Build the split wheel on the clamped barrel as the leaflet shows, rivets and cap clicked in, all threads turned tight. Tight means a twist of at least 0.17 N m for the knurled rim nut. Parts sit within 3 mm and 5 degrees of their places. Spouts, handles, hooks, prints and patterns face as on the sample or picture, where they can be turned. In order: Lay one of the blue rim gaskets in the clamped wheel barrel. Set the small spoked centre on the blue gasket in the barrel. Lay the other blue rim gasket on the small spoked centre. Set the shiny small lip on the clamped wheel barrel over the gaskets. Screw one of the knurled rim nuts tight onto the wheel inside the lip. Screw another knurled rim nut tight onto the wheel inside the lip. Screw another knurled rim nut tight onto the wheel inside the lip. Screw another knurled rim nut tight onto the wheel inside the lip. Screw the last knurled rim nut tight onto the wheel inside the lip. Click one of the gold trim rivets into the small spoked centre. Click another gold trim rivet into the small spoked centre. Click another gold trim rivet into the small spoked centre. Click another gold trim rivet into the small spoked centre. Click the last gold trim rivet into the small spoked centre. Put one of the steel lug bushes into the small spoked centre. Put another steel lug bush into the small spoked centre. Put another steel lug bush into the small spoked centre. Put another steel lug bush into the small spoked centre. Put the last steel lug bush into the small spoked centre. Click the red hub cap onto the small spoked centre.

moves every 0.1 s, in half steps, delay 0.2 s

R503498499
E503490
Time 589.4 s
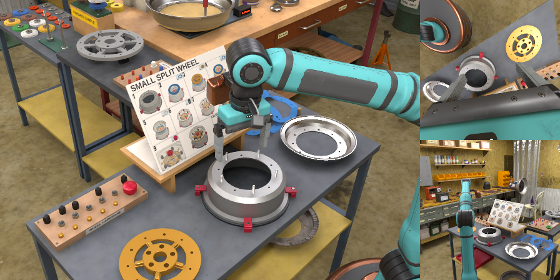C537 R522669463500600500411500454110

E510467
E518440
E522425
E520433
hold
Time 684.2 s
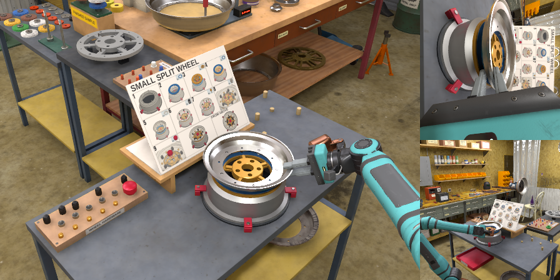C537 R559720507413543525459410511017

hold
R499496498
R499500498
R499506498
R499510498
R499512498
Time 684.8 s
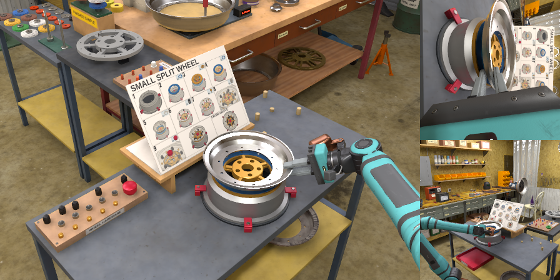C537 R559720507413542525459409511017

R499512498501500504500
R498512499
R498510499
R498508499
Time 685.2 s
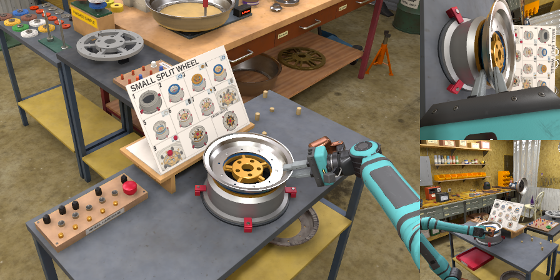C537 R559722507413542525459409512017

R500496500
R499496498
hold
hold
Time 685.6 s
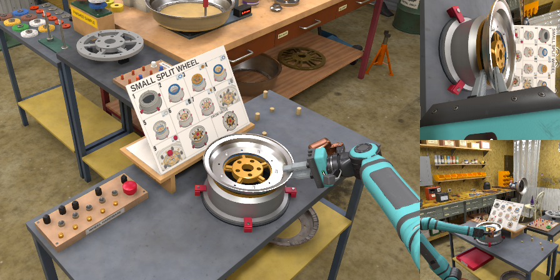C537 R559723507413542526460409511017

hold
hold
R502496499502500506500
hold
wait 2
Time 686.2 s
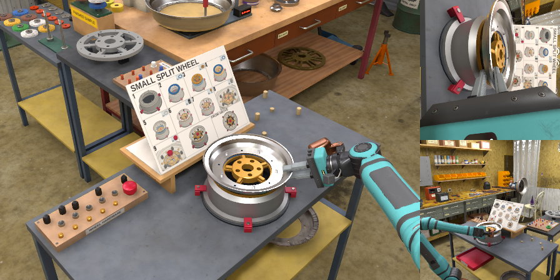C537 R559723507413542526459409512017

R502496499502500506500
hold
hold
hold
R500498500500500500510
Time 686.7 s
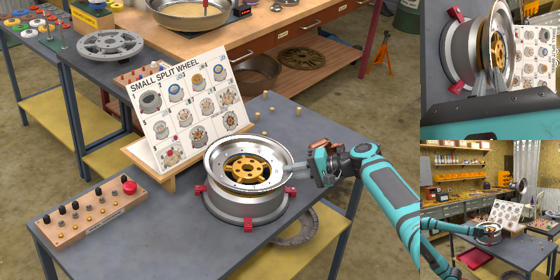C537 R559723507413542526460409511017

R502498499500500500509
hold
hold
hold
R513492496499500498500
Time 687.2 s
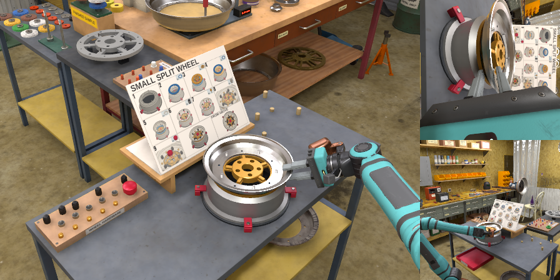C537 R560723507413542526459409512026

R530482489
R548466484
R555454482501498498500
R535438484502498493500
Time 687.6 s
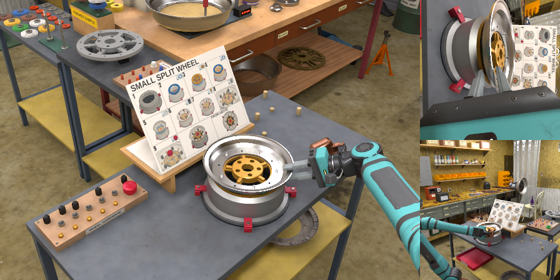C537 R561722507413543525459409512026

R505424488505496488500
R468428490506494484500
R442444491508492482500
R427462492508492480500
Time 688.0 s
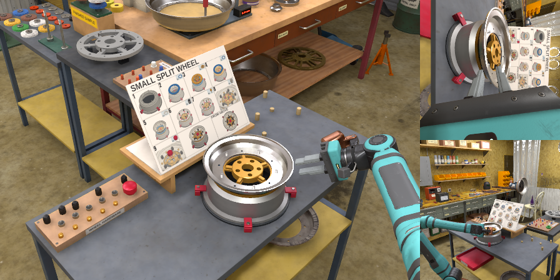C537 R567712504415546525455411510026

R422474492509492480500
R420482491508490481500
R421490492508490481500
R420496492507490482500
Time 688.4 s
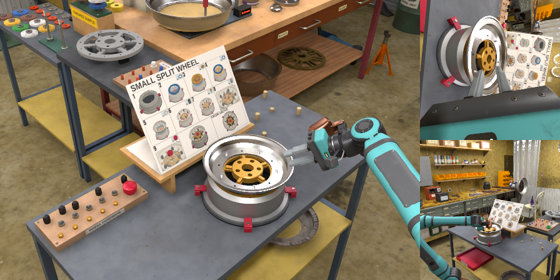C537 R555705502419554524445417504026

R416498492508490480500
R412502491508490480500
R406504491509488478500
R402506490509486477500
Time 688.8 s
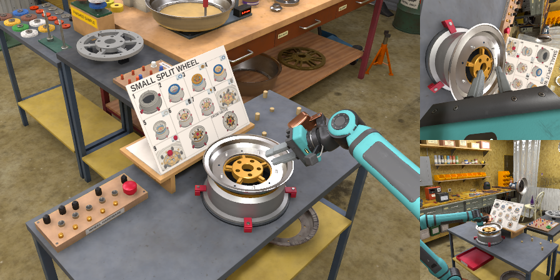C537 R544704501424561522437422498026

R393506489508484475500
R383506488509484473500
R369506487508482471500
R356508485510478467500
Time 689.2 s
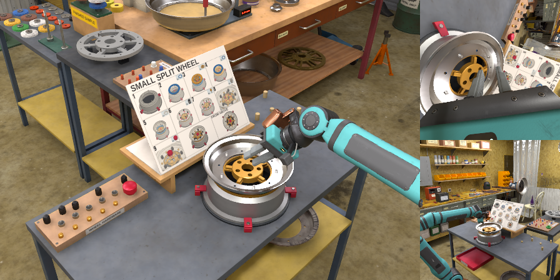C537 R529705500431570520428432490026

R348508484509476465500
R344508482509474463503
R342508480506472464500
R343506481505472464500
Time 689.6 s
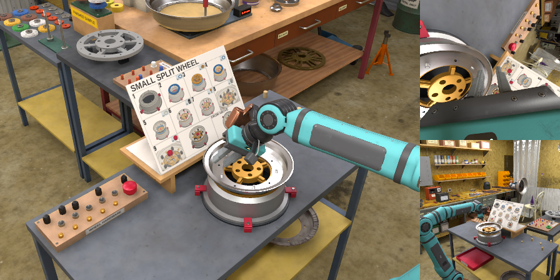C537 R504707498445582517418449476029

R344506480504472465500
R345506481503472465500
R345506480501470466500
R346506481500470467500
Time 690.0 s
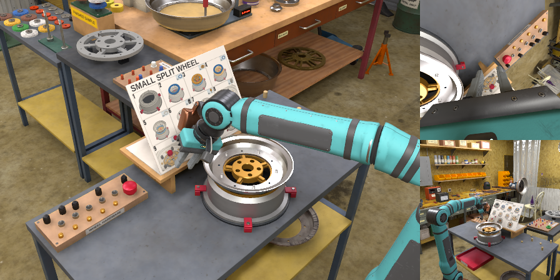C537 R481708495458590513414465463029

R345504482498468468500
R346504481498470467500
R347504482496470467500
R348508483495470468500
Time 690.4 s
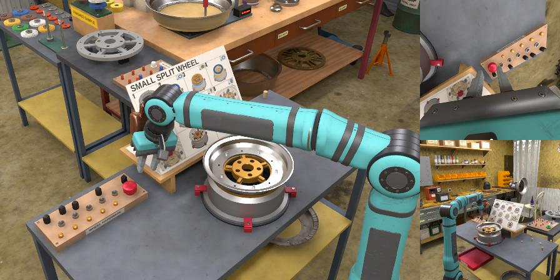C537 R453709492477597507417484447029

R352514483494472471500
R360522485493476477500
R384532486496482483500
R416540492497490492500
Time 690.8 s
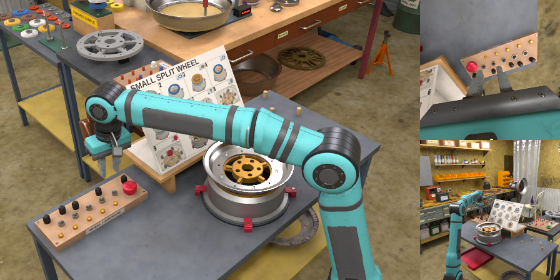C537 R431710490492600503424496436029

R453534494
R480520497
hold
R500500500500500500500
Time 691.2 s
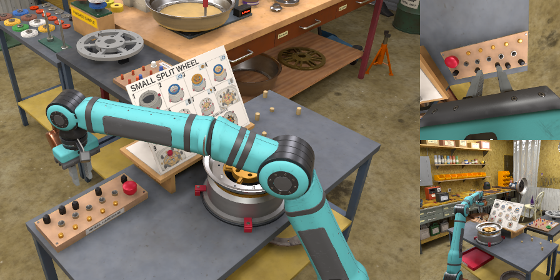C537 R414717488500600500429500430029

hold
hold
R489508494500476500500
R476516487500450500500
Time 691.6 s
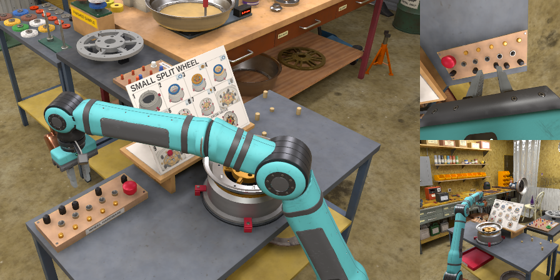C537 R413718488500600500429500430029

R462528481500422500500
R457530479500406500500
R456530481500398500500
R457532480500394500500
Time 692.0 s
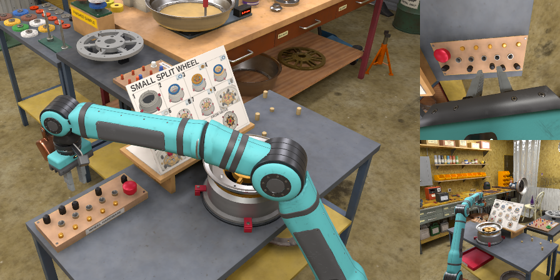C537 R410720486500600500445500416029

R458532479498392501500
R457532480498392500500
R456532482498392500500
R456532481500394500500
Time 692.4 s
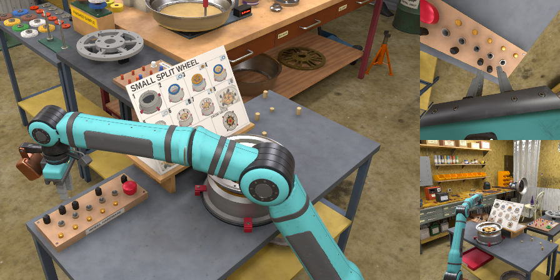C537 R403726483501600500500500400029

R458532481499394502500
R457530479499396502500
R456534480499414502500
R455534481500436500500
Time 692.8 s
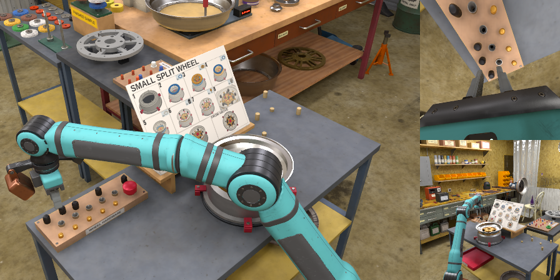C537 R394732480500600500562500422029

R467524486500464500500
R484512491
hold
hold
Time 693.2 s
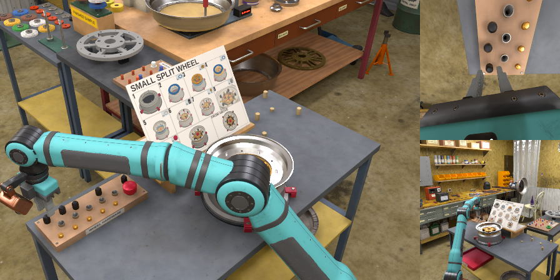C537 R387738477500600500586500448029

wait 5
R504496500
hold
hold
hold
R503508498
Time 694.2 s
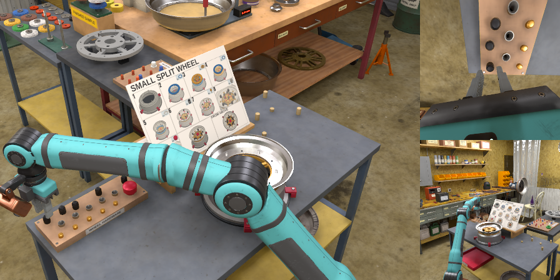C537 R387738477500600500586500449029

R503520498
R503530498
R504532500
R503524501
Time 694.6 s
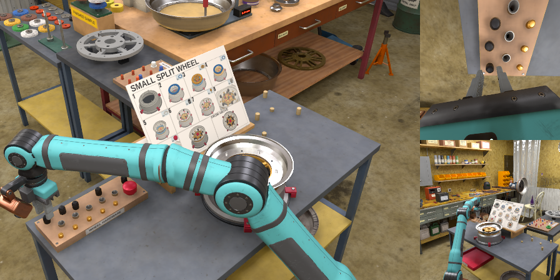C537 R388740477500600500586500449029

hold
hold
hold
R503496498500500500481
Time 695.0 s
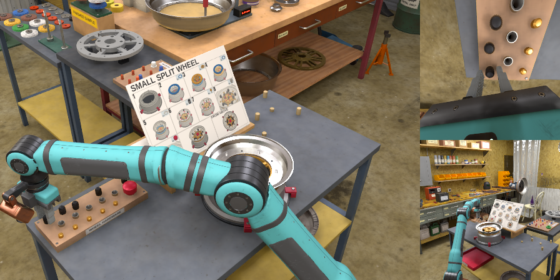C537 R388744477500600500586500449029

hold
hold
hold
hold
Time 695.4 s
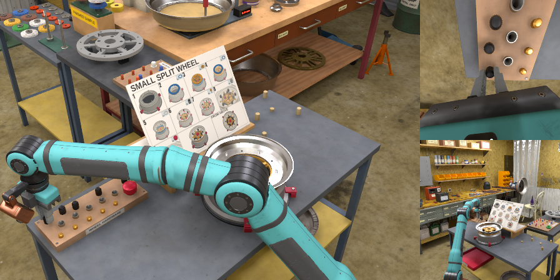C537 R388744477500600500586500449018

hold
R502474499
R503446501501498502500
R508406502501492502500
R518376503500486500500
R538360510500480500500
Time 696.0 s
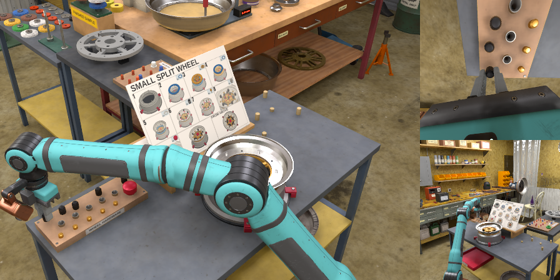C537 R388738477500600500587500450018

R559362516500474500500
R590380526500470500500
R615402533500468500500
R637432538500468500500
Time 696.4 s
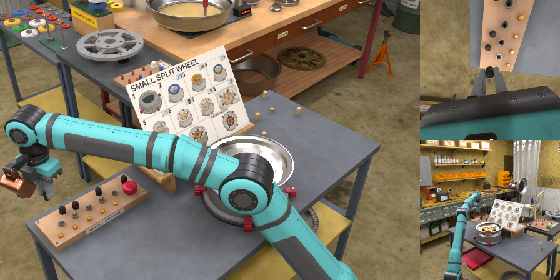C537 R395717479500600500592500462018

R654454542500466500500
R663474546500466500500
R666486550500464500500
R666492553502464498500
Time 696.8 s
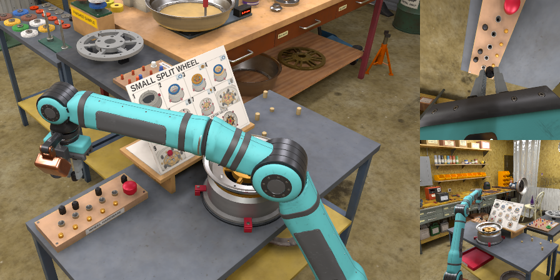C537 R418708486499600500598501480018

R665492557502464498500
R663492560502466498500
R661492562500466500500
R662492564500466500500
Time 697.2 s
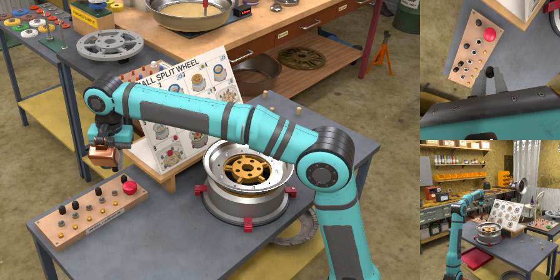C537 R444707495500600500600500500018

R661492567500464500500
R660492571500464498500
R657494573500464498500
R656494576500466498500
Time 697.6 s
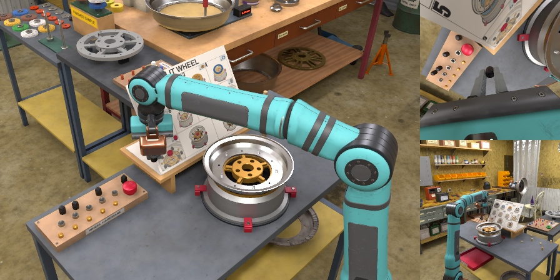C537 R467707504499600500599501517018

R655494579502466499500
R655498581502466499500
R652508580503466499500
R637530572501470498500
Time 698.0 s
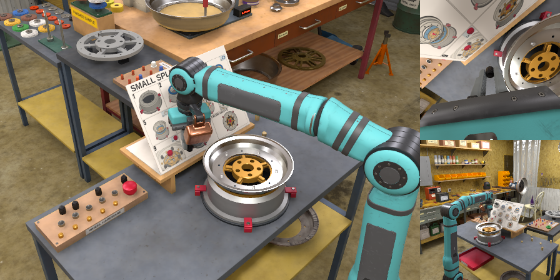C537 R495706518499600500592501538018

R617552562501476498500
R581568543501484498500
R549568528
R522548513
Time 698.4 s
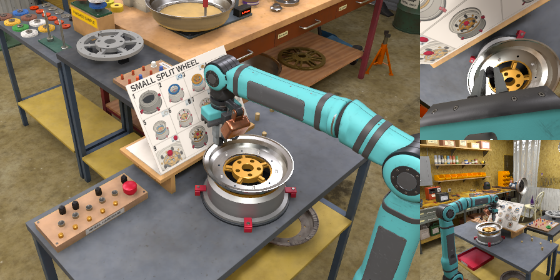C537 R515713529500600500586500552018

R510524504
hold
hold
R501498498
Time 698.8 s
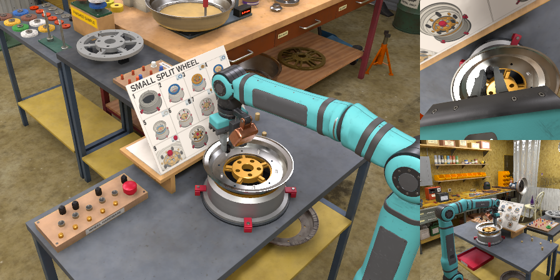C537 R517720531500600500585500553018

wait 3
R500498500
hold
hold
R499500497
R499502497
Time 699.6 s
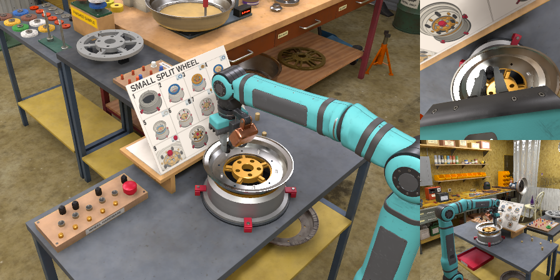C537 R517720531500600500585500553018

R499504497
R501508498
R501510498
R501512498
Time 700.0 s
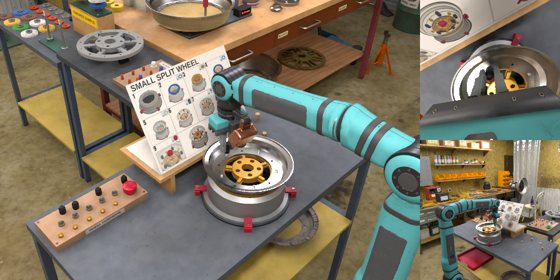C537 R517720531500600500585500553018

R501512498
R501512498
R501510498
R501498498
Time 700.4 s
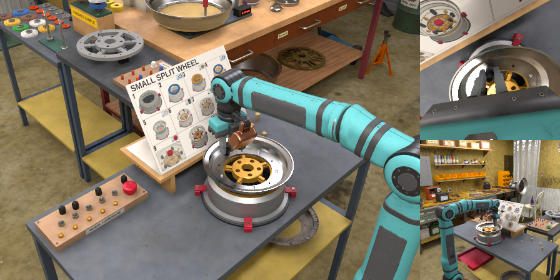C537 R517722530501600500585499553018

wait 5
R499498497500546500500
R499498497500592500500
R499498497499632502500
R501498498499646502500
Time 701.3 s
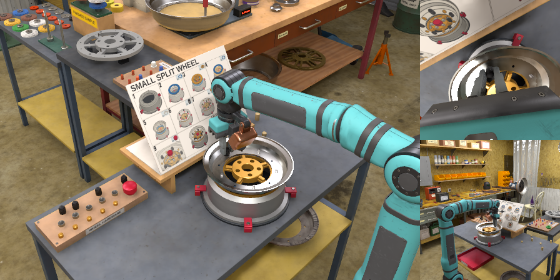C537 R517723531500600500587500550018

R500498498500650502500
R500498498500650500500
R500498498500650500500
R499498498501650502500
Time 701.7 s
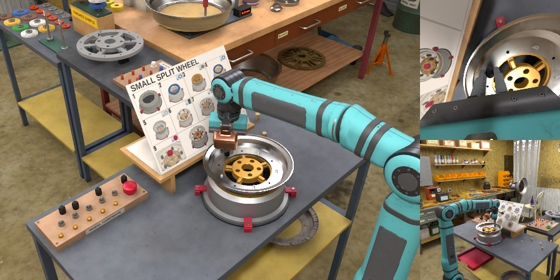C537 R517723531500600500597500477018

R500498497501650502500
R500498497502644501500
R499498497502618501500
R501498498500588500500
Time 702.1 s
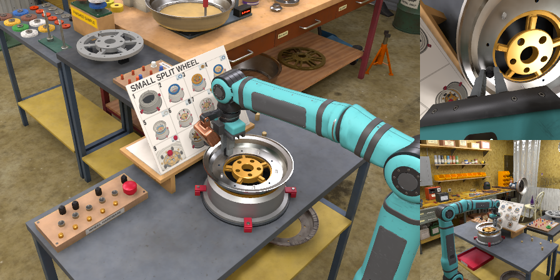C537 R517723531500600500539500408018

R500498498500564500500
R500498498500552500500
R500498498502548500500
R500498498502552500500
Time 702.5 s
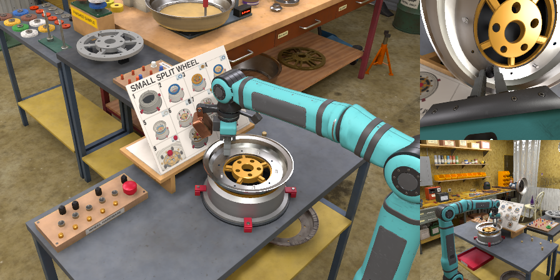C537 R517723531500600500492500400018

R500498498500576500500
R499498498500608500500
R499498498500632500500
R499498498502644499500
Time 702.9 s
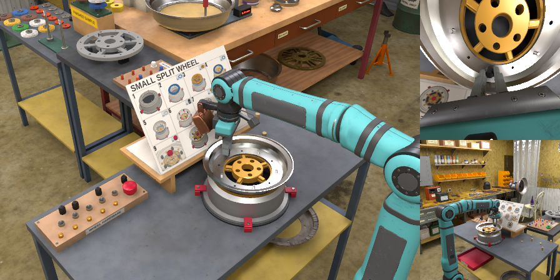C537 R517723531500600500456500410018

R500498497500648500500
R500498497500650500500
R501498498500650500500
R500498498500650500500
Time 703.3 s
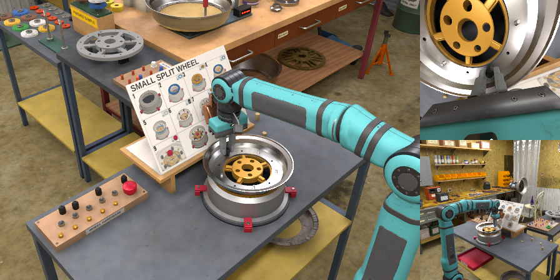C537 R517723531500600500405500468018

R500498498500650500500
R500498498500650500500
R499498498500650500500
R500498497500650500500
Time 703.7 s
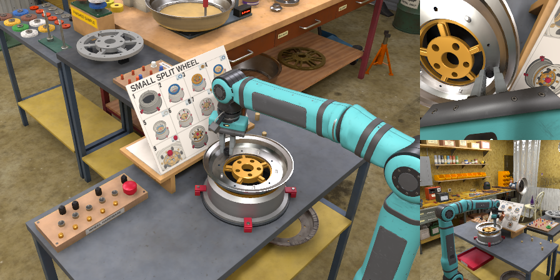C537 R517723531500600500408500540018

R500498497500650500500
R499498497500648500500
R501498498500648500500
R500498498500644500500
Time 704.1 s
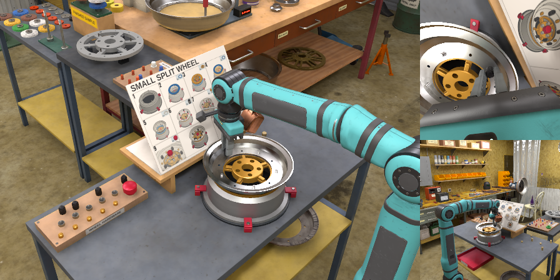C537 R517723531500600500468500595018

R500498498500608500500
R499498498500564500500
hold
hold
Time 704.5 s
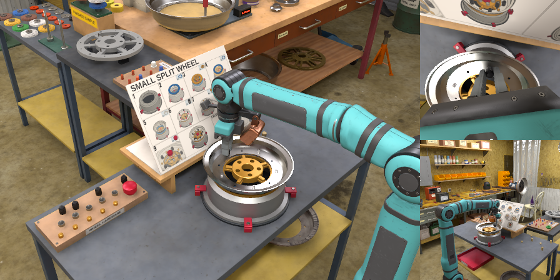C537 R517723531500600500549500587018

hold
hold
R502498499500500500500
hold
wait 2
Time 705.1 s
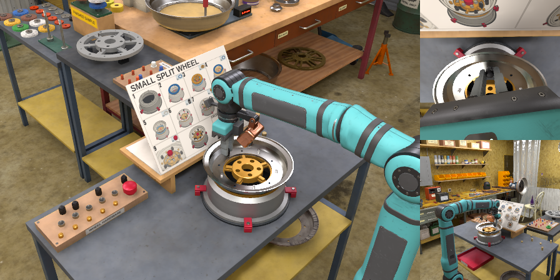C537 R517723531500600500555500584018

R501498497500458500510
R501498497500416500507
R499498498500378500500
R501498497500362500500
R502498500500354500500
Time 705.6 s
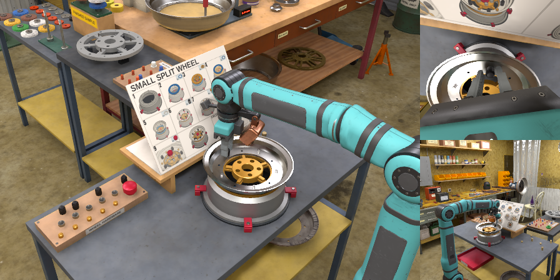C537 R517723530500600500523500597025

R502498498500352500500
R502496498500350500500
R501496498500350500500
R501496498500350500500
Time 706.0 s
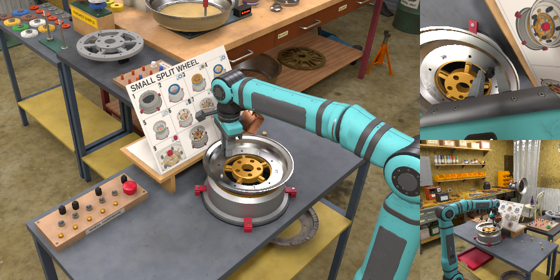C537 R517723530500600500445500584025

R501498499500350500500
R502498499501350502500
R502498499501350502500
R502496500500350502500
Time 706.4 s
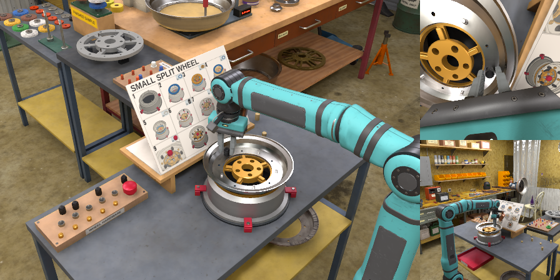C537 R517723530501600500401501515025

R502498500500350500500
R502498499500350500500
R503498499500350500500
R501496498500350500500
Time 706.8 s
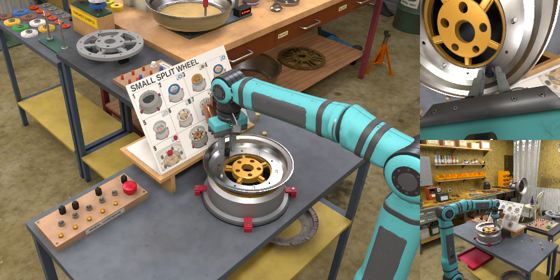C537 R517723530500600500417500445025

R502496499500350500500
R502498499500350500500
R502498499500350500500
R502498498500350500500
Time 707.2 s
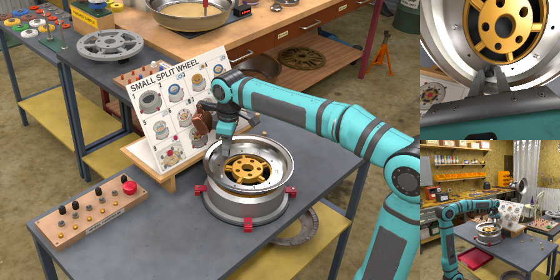C537 R517723530500600500495500400025

R502496498500350500500
R501496498500350500500
R501498498498352499500
R501498499499352499500
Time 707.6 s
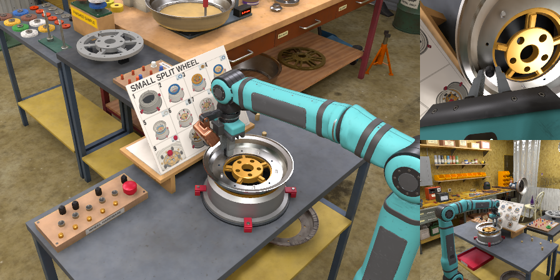C537 R517723530500600501571500430025

R502498499499350498500
R502496499500350500500
R502496500500352500500
R502498498500384500500
